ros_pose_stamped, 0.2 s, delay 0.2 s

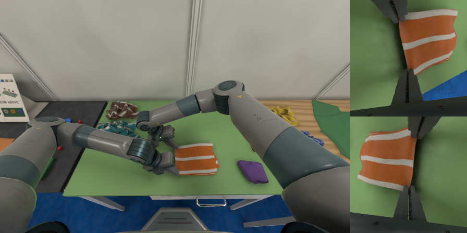R 486 0 823, 1 -49 -87, -1 87 -49, 4. L 350 -2 824, 1 -49 -87, 0 -87 49, 3. Base. Head 0 48. Camera 135 2 1467, 67 0 -75, 0 -100 0
right_pose: {position: {x: 0.4856, y: 0.0003, z: 0.8225}, orientation: {x: -0.004, y: 0.967, z: -0.254, w: 0.004}}
right_gripper: {position: 0.0040}
left_pose: {position: {x: 0.3498, y: -0.0017, z: 0.8238}, orientation: {x: 0.967, y: 0.003, z: 0.003, w: 0.254}}
left_gripper: {position: 0.0026}
base: {forward: 0.0000, left: 0.0000, turn_left: 0.000}
head: {pan: 0.001, tilt: 0.838}

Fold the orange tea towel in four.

right_pose: {position: {x: 0.4863, y: 0.0021, z: 0.8204}, orientation: {x: -0.004, y: 0.966, z: -0.257, w: 0.004}}
right_gripper: {position: 0.0021}
left_pose: {position: {x: 0.3500, y: -0.0006, z: 0.8221}, orientation: {x: 0.965, y: 0.002, z: 0.006, w: 0.260}}
left_gripper: {position: 0.0000}
base: {forward: 0.0000, left: 0.0002, turn_left: 0.000}
